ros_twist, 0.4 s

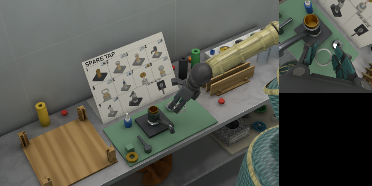R 648 102 118, 35 29 -89, 64 -77 0, 52. Camera -526 696 1390, 69 -25 -67, -38 -92 -5

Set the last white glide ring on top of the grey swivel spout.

twist: {linear: {x: 0.053, y: 0.189, z: 0.087}, angular: {x: 0.00, y: 0.00, z: 0.00}}
gripper: {position: 0.043}
